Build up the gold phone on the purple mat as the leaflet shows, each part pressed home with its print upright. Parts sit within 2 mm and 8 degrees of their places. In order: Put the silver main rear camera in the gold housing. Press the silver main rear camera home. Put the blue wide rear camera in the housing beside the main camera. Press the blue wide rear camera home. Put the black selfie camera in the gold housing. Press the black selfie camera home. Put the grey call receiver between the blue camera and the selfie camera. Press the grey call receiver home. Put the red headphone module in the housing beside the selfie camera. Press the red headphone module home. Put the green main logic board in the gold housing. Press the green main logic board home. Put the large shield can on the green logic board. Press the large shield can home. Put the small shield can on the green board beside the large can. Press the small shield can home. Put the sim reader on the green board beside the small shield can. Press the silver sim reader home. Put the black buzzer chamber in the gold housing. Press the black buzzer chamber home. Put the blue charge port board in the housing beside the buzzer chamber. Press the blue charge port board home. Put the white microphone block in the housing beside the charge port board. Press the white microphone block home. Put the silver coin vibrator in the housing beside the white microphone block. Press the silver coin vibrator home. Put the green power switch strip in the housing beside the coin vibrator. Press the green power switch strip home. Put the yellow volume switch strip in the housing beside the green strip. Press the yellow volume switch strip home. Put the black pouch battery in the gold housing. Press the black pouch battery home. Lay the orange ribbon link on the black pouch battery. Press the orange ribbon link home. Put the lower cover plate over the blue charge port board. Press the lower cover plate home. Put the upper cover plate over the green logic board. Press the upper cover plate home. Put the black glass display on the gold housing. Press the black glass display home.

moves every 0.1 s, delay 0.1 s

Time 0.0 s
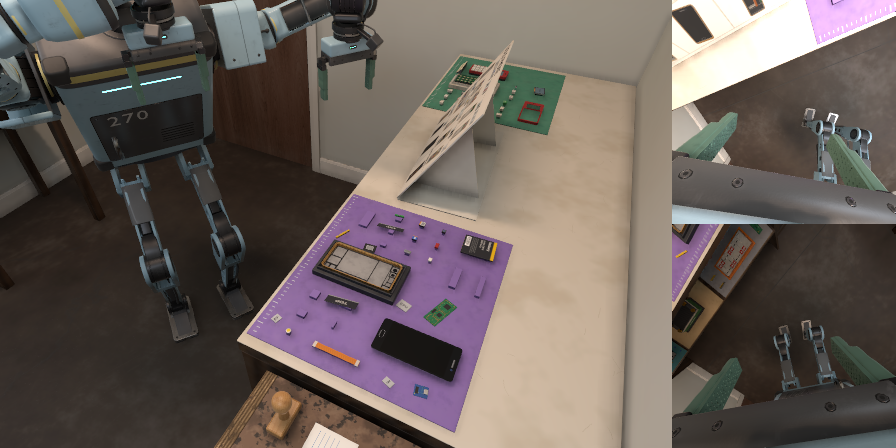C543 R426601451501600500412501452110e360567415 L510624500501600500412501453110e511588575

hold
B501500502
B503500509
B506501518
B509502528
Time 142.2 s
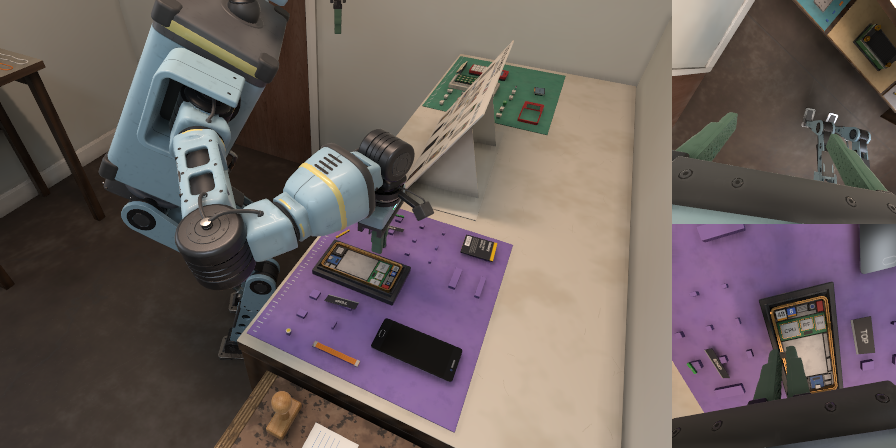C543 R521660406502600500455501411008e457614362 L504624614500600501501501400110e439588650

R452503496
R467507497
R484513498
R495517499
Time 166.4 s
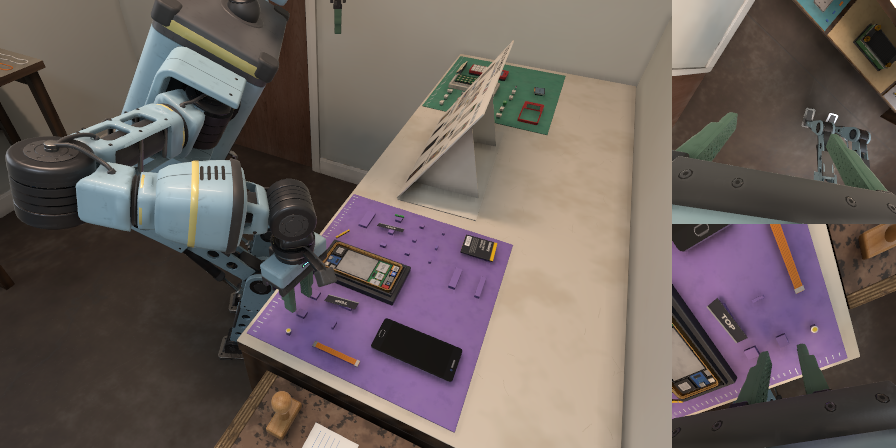C543 R486664373501600501437502422032e411588367 L504624614500600501501501400110e439588650

R493507486500503500500
R498503496500501500500
R500500500
hold
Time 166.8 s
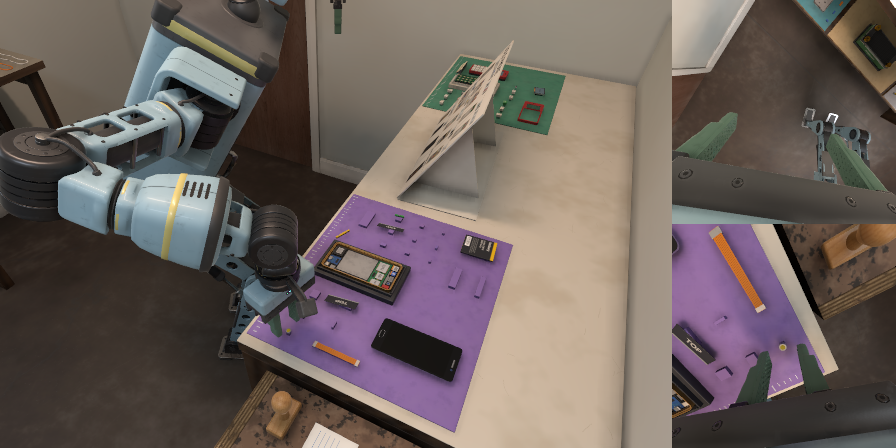C543 R482668366502600501433502426032e408587368 L504624614500600501501501400110e439588650

hold
hold
R500505500500500500488
R500509500
R500508500
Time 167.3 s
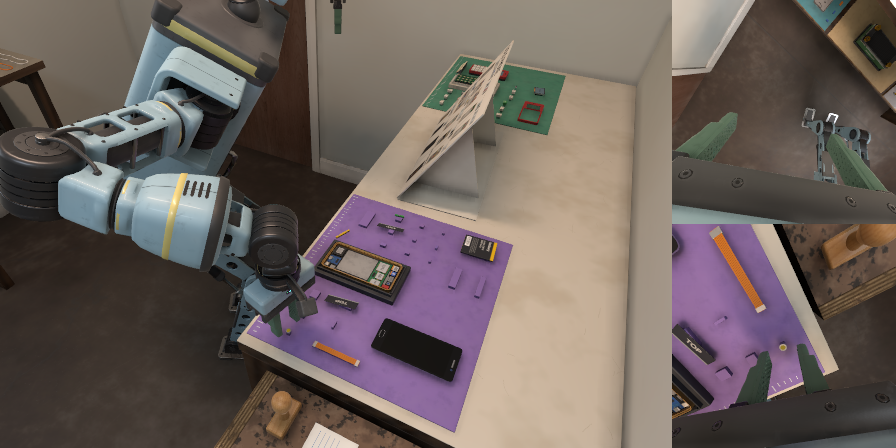C543 R482668366502600501433502426032e408587368 L504624614500600501501501400110e439588650

R501505500
R501503500
hold
hold
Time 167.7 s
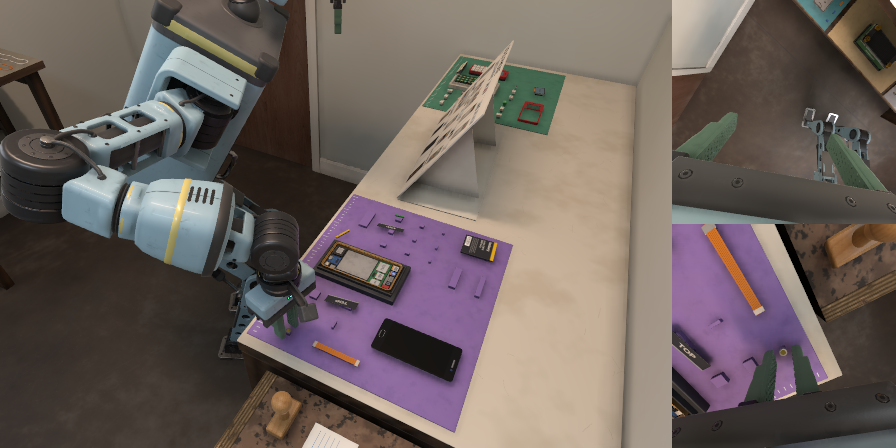C543 R482671366502600501433502426020e409588367 L504624614500600501501501400110e439588650

hold
R499499501
R499498501
R500499501
R500501500
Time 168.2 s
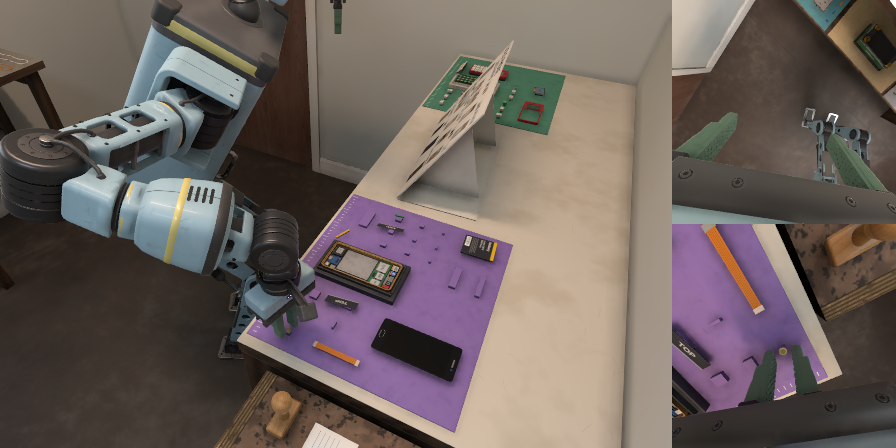C543 R482671366502600501433502426020e409587368 L504624614500600501501501400110e439588650

R500502500
hold
hold
hold
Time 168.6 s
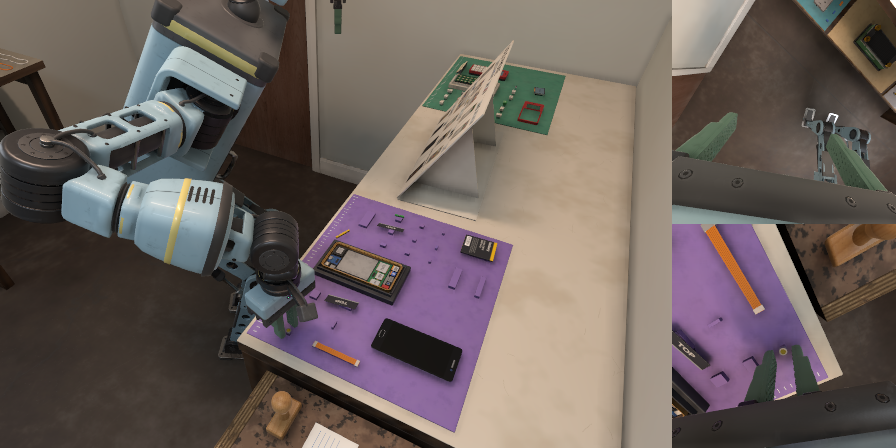C543 R482671366502600501433502426020e409587367 L504624614500600501501501400110e439588650

R500500500500500500488
hold
hold
hold
R500497500
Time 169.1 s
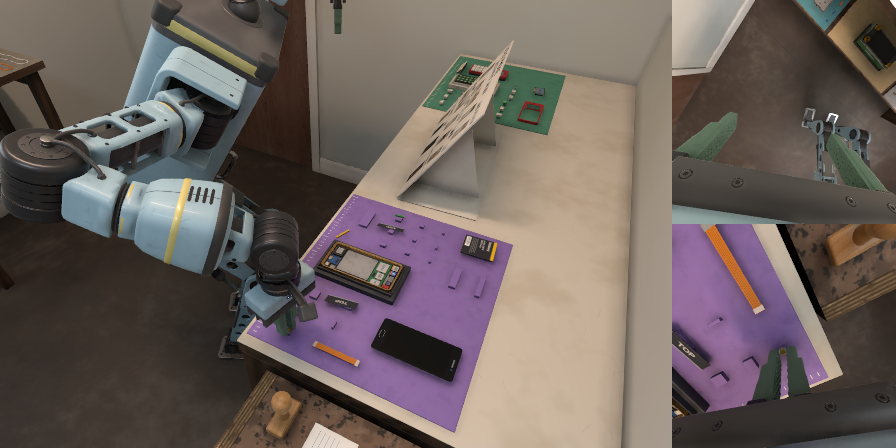C543 R482671366502600501433502426009e409587367 L504624614500600501501501400110e439588650

R500491500
R503487505500504500500
R507485513500512500500
R512485522500522500500e508502497
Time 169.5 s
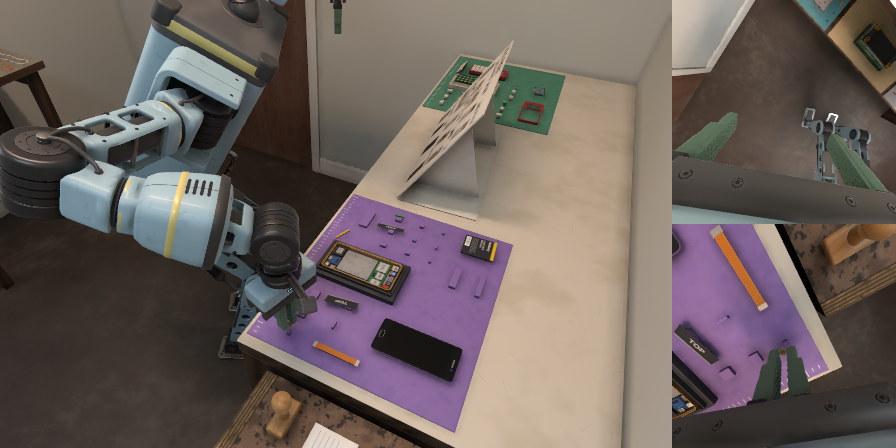C543 R483667368502600501429502429009e408587368 L504624614500600501501501400110e439588650

R517486531500532501500e515507493
R520488536500537501500e522510490
R521492538500538500500e528512490
R522496538500538500500e531515489
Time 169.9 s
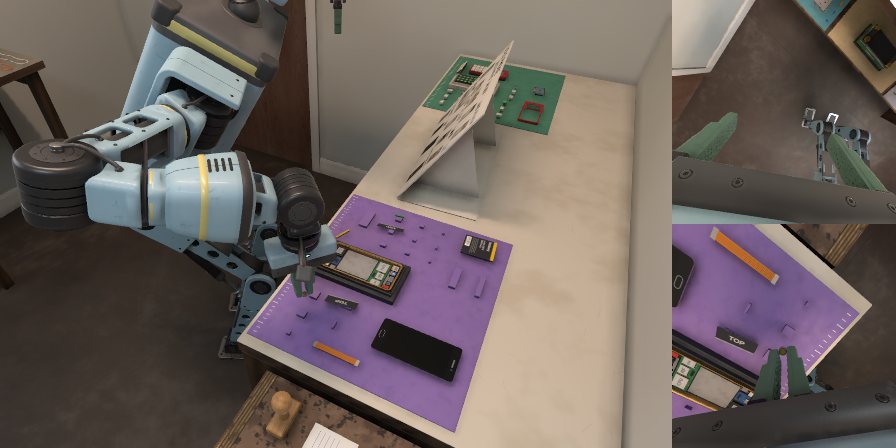C543 R490661382501600501405501470009e414589365 L504624614500600501501501400110e439588650

R522498538500538500500e535519489
R521499537500538500500e538522491
R518503532501534499500e533523494
R514508524501527499500e527519497
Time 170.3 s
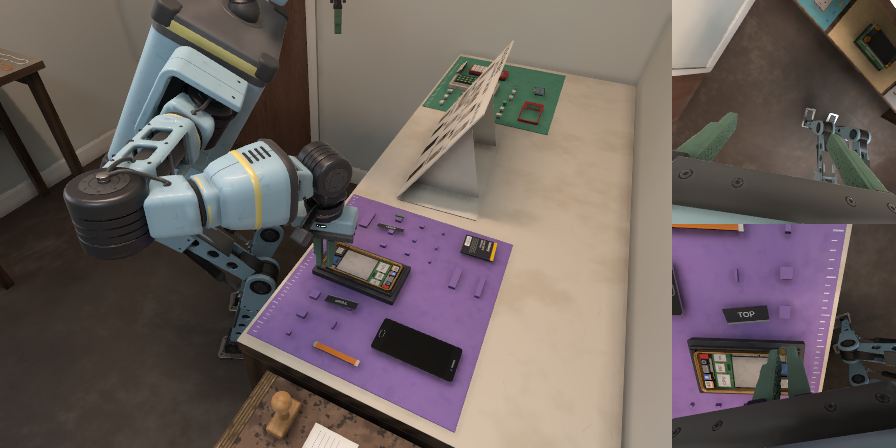C543 R499660398500600501403500526009e430597361 L504624614500600501501501400110e439588650

R509512515500517500500
R503517506
R500516501
R500511500
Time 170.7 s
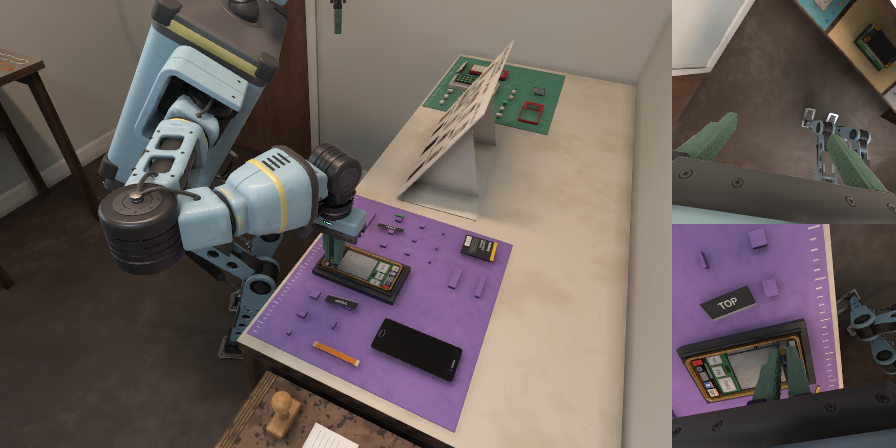C543 R502666404500600501411500545009e438604360 L504624614500600501501501400110e439588650

R500505500
hold
hold
R500500500500500500505
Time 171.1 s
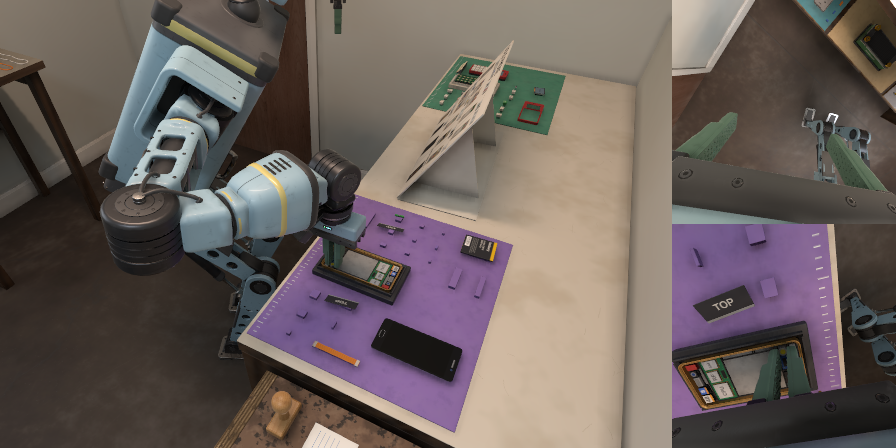C543 R502668404501600501411500545009e439604360 L504624614500600501501501400110e439588650

hold
R500499500
R500497500
R501495499
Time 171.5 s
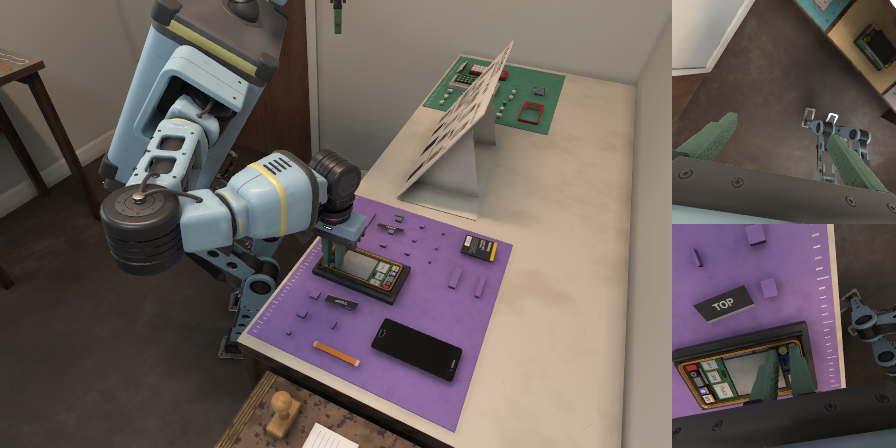C543 R502668404500600501411500545014e439604360 L504624614500600501501501400110e439588650

R506496496
R509500494
R506505496
R502508498
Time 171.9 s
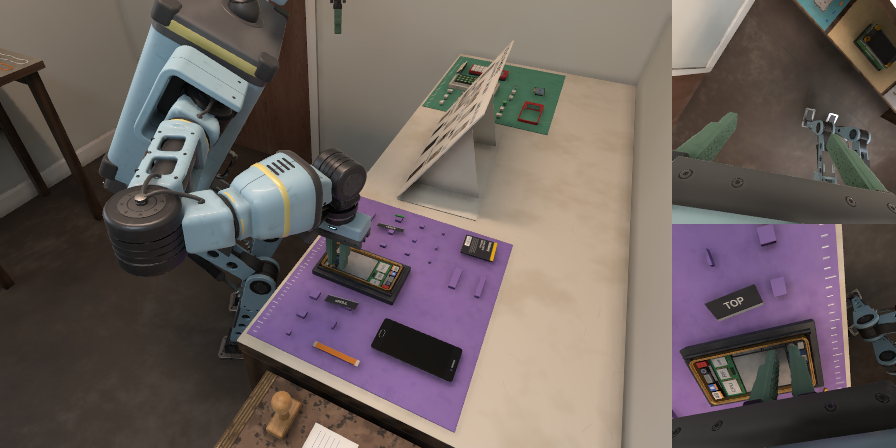C543 R505667402500600501411500545014e440604360 L504624614500600501501501400110e439588650

R500509500
R500511500
hold
R499510500501500500500
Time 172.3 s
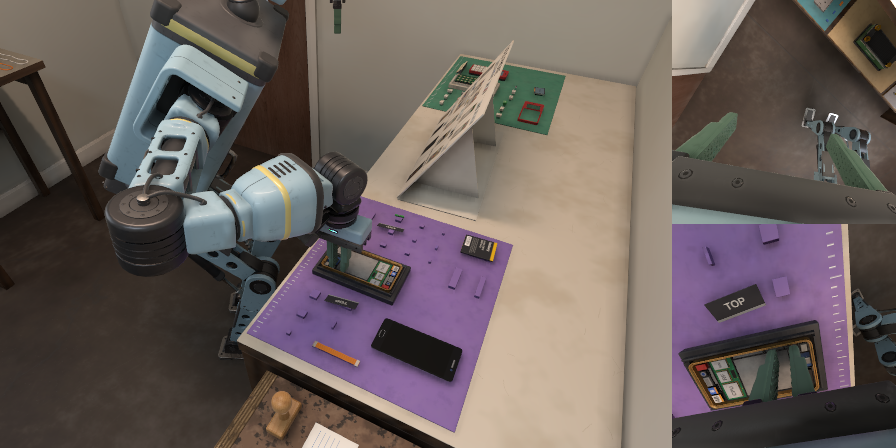C543 R505668402501600501411500545014e440605360 L504624614500600501501501400110e439587650

hold
hold
R500499500
R501488501
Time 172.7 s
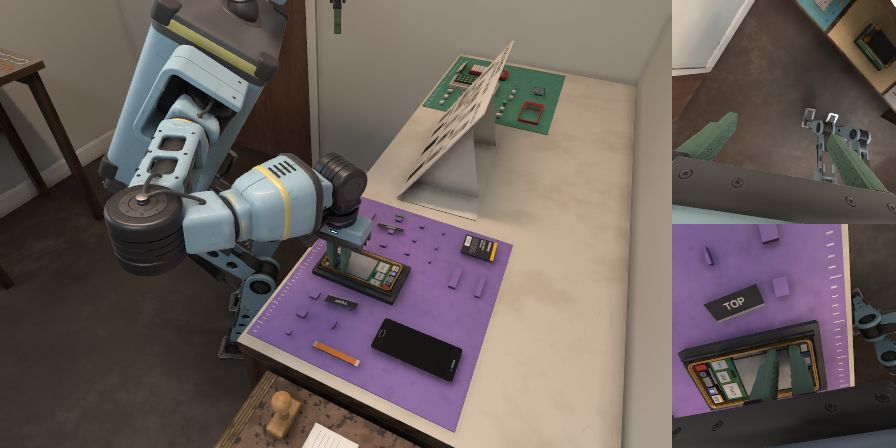C543 R505668402501600501411500545014e440605360 L504624614500600501501501400110e439588650

R506482507
R511483515500498499500
R520488525500497500500
R528494533500497500500
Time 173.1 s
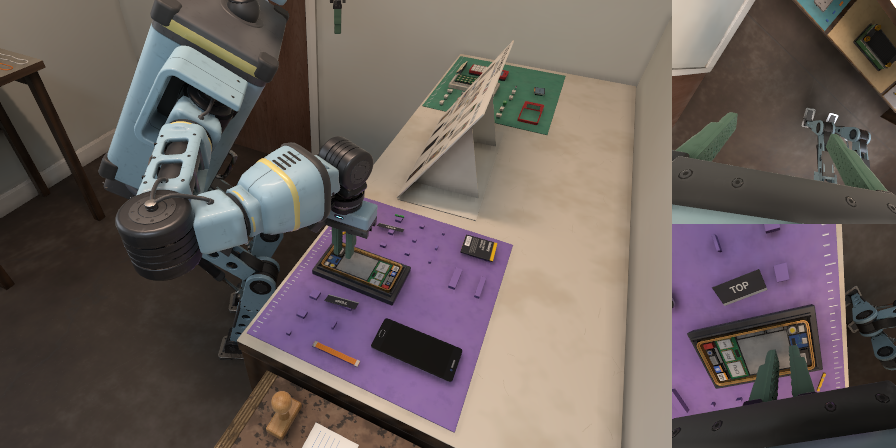C543 R508662406501600502410500544014e443607360 L504624614500600501501501400110e439588650

R534498539499496500500
R536500543499495500500
R537501545500495500500
R537503545500495500500e555515531
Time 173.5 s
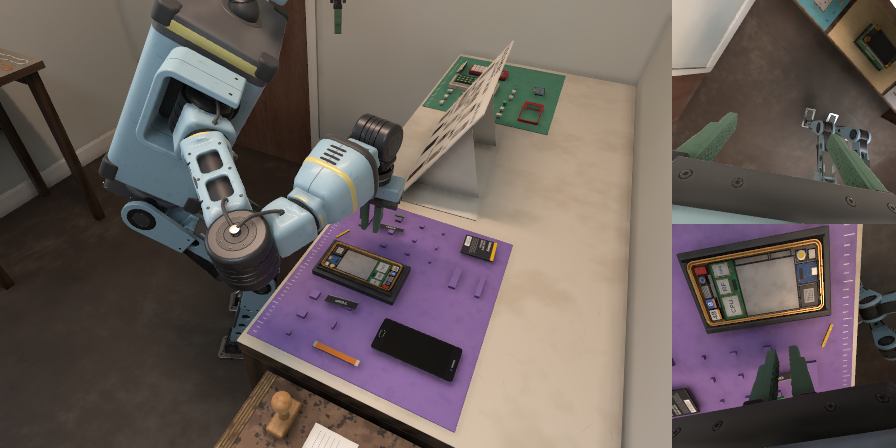C543 R523661424501600501407500537014e468621366 L504624614500600501501501400110e439587650

R534508542500495500500e546505529
R530513537500496499500
R522515527500497499500
R515513518
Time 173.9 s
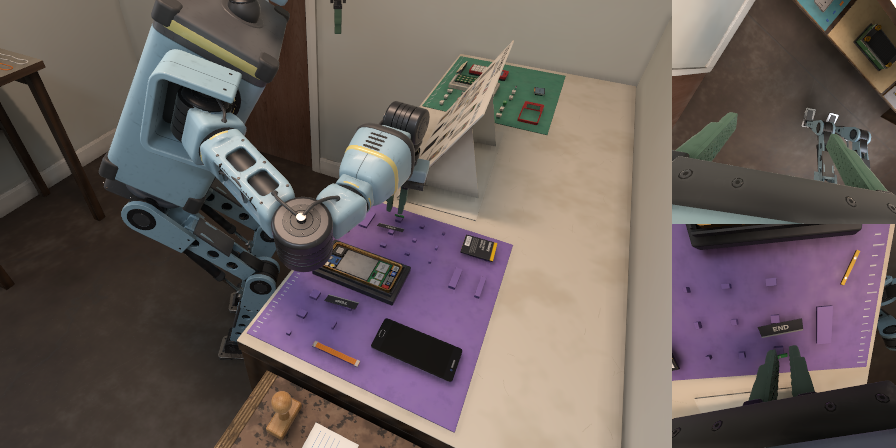C543 R538664442500600501405500531014e490626380 L504624614500600501501501400110e439588650

R508508509
hold
R499500500500499500500
hold
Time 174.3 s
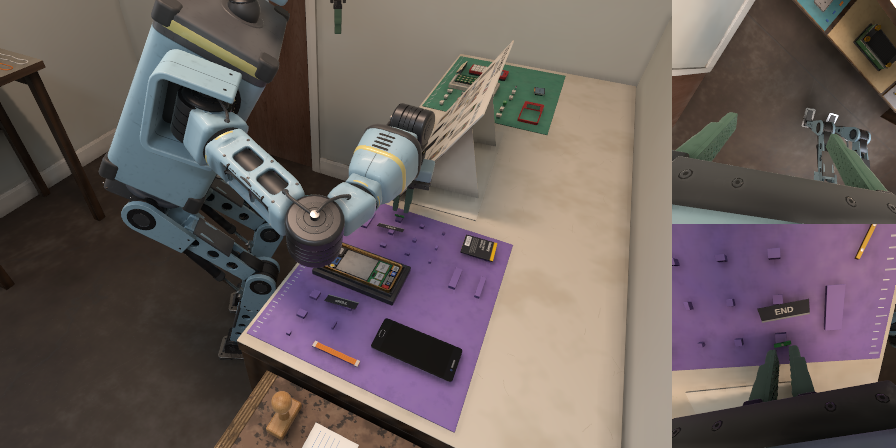C543 R540667445501600501405500530014e494629384 L504624614500600501501501400110e439588650

R500500500
R500501499500500500518
R500502499
R500504500
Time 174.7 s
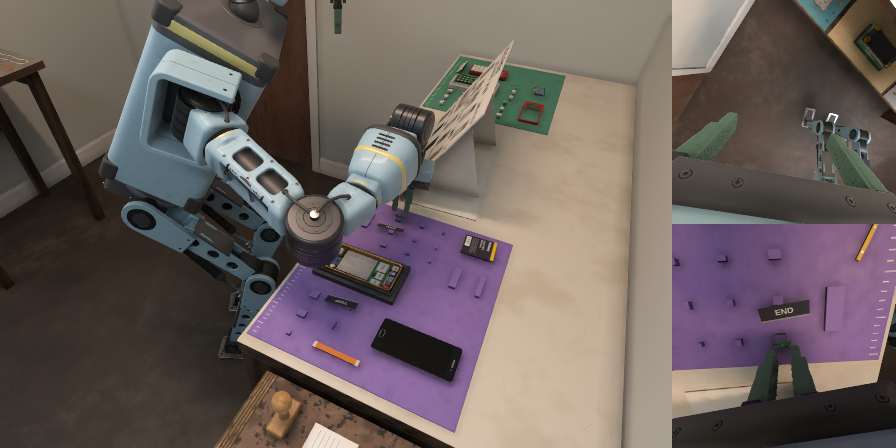C543 R540667445500600501405500530024e494629384 L504624614500600501501501400110e439588650

R500505500
R500505500
R500505500
R500505500
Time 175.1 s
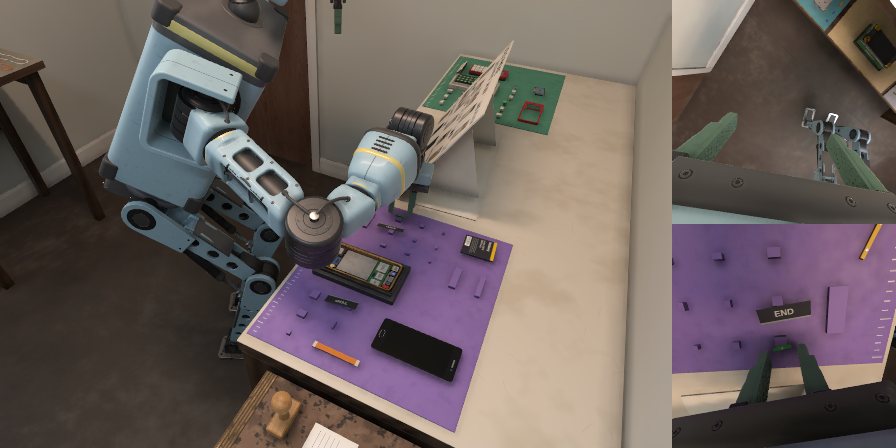C543 R540669445500600501404500530032e493630384 L504624614500600501501501400110e439588650

R500503500
hold
hold
R500500500501500500487
hold
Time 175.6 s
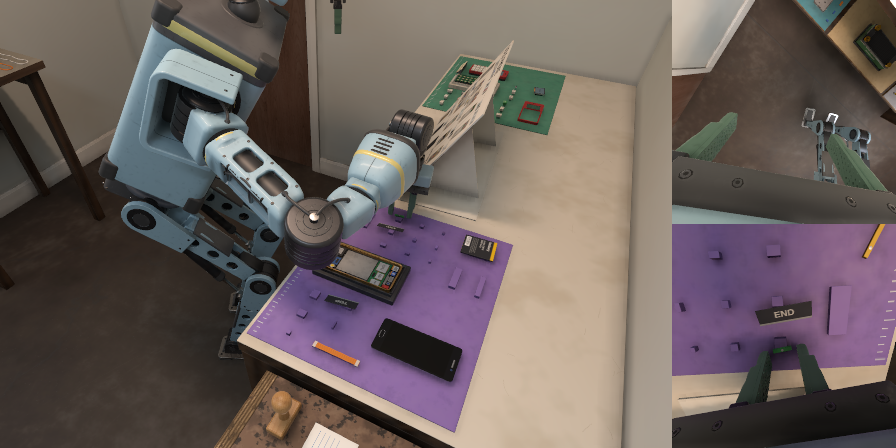C543 R540671445500600501405500530032e493630384 L504624614500600501501501400110e439588650

hold
hold
R500497500
R500491500
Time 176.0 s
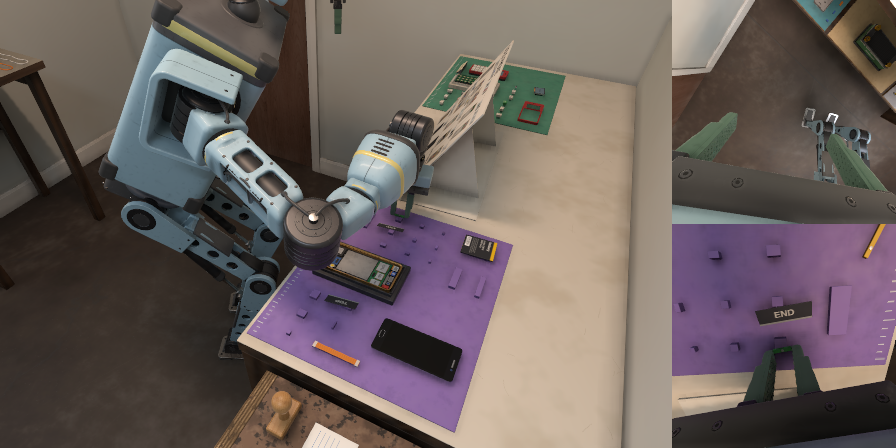C543 R540671445500600501405500530022e493630384 L504624614500600501501501400110e439588650

R497487496
R492485490499501500500
R485484480500503500500
R478484470500504500500
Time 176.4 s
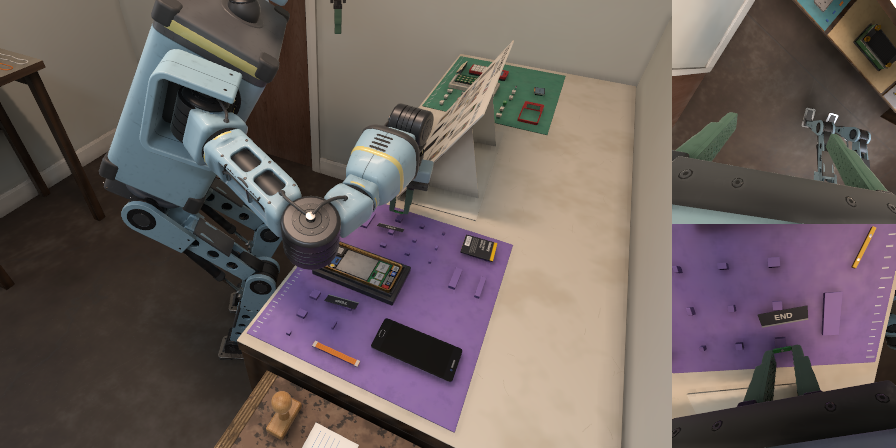C543 R539666443500600501405500530022e492628382 L504624614500600501501501400110e439588650

R471487461500504500500
R467491456500504500500
R465495454500505500500
R465498454500505501500
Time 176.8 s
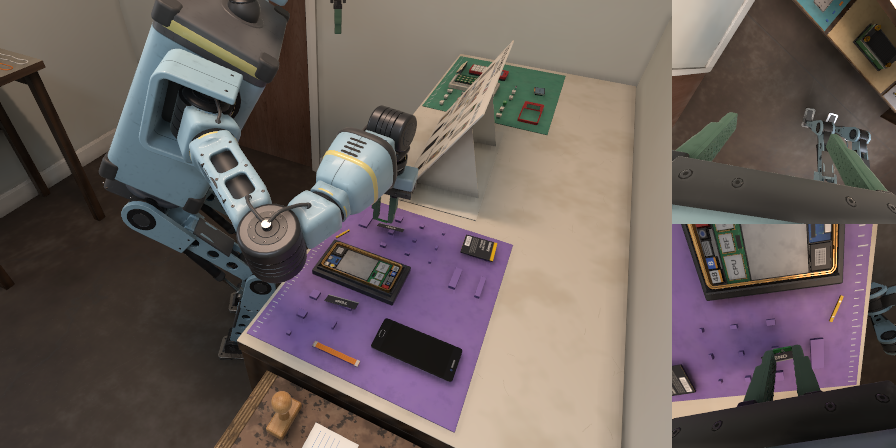C543 R527660427501600501407501536022e475622370 L504624614500600501501501400110e439588650

R467499456500504501500
R469500460500504500500
R475502467500504500500
R482507476
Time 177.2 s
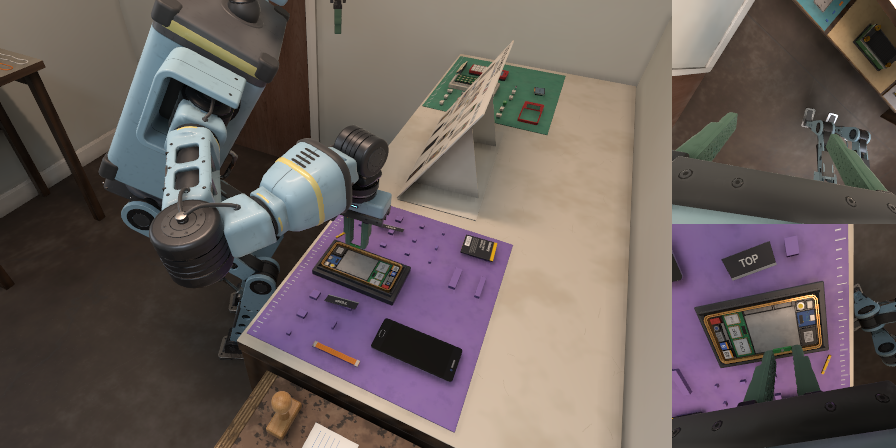C543 R512660407501600501410501543022e450610360 L504624614500600501501501400110e439588650

R490513486500501501500
R496518494
R499517498
R500511500
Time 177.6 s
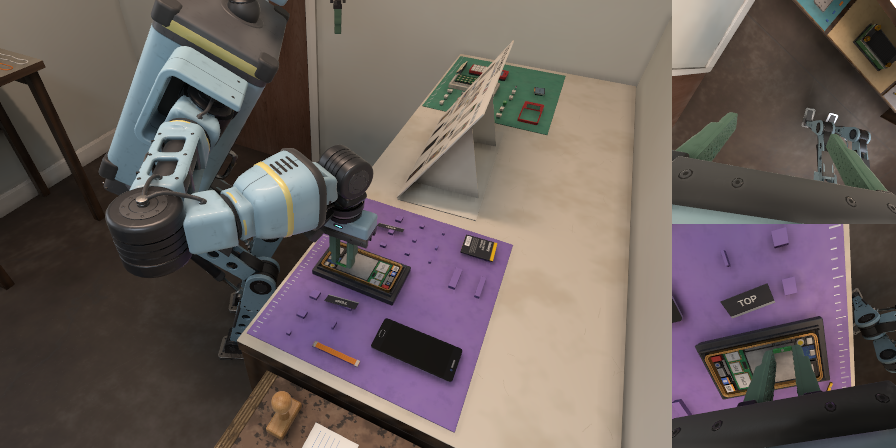C543 R507665400501600501411500545022e441605360 L504624614500600501501501400110e439588650

R500505500
R500502500
hold
hold
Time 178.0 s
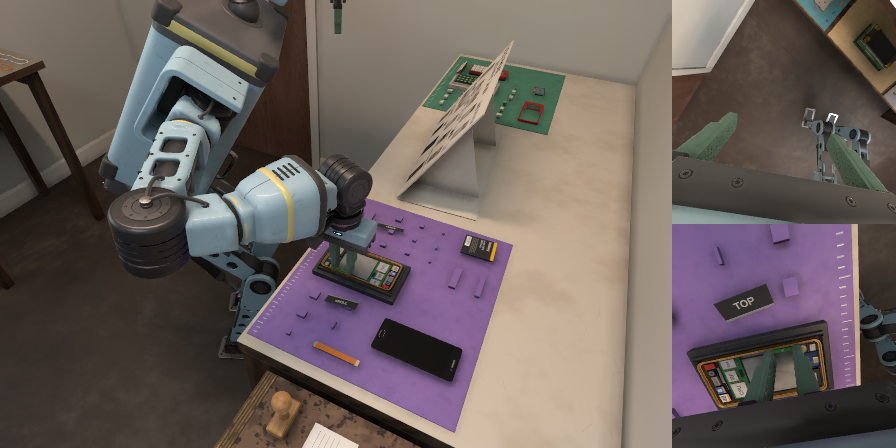C543 R507668400501600501411500545022e441605360 L504624614500600501501501400110e439588650

R501498501
R501497501
R500499500
R500502500
